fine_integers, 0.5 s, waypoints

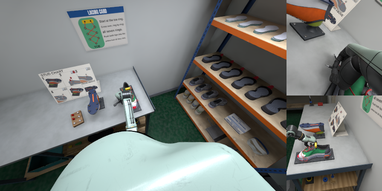R 635 -87 28, 0 0 -100, 99 13 0, 0, tips 22 47 128, 25 64 130, 8 52 86, -13 49 76. Base. Camera 94 -36 822, 51 -28 -81, -48 -88 0
63530,-8662,2760,20660,23646,-15,0,2224,4698,12838,2526,6446,13020,830,5224,8574,-1338,4884,7598,0,0,0

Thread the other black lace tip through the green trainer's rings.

63530,-8662,3560,20677,23665,-32,0,2290,5070,12635,2578,6121,12876,830,5225,8413,-1337,4885,7426,1,0,8
